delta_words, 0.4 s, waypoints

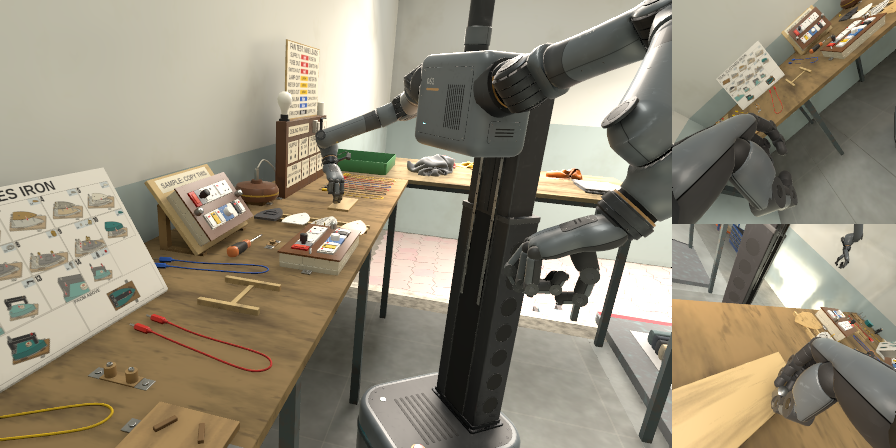R 26 428 1709, 0 100 0, 26 0 -97, 11, tips 17 31 123, 24 58 125, 6 60 124, -13 40 64. L 295 262 535, 0 100 0, 95 0 -32, 11, tips 17 -27 108, 26 -66 109, 6 -44 75, -13 -40 67. Base. Camera 463, 2 30 95, 100 -6 0

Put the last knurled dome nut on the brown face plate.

R left 8 up 62 near 9 ccw 1 close 11t502511497i499493498m500495498r500500497 L right 0t500500500i500500500m500500500r500500500 B500500500
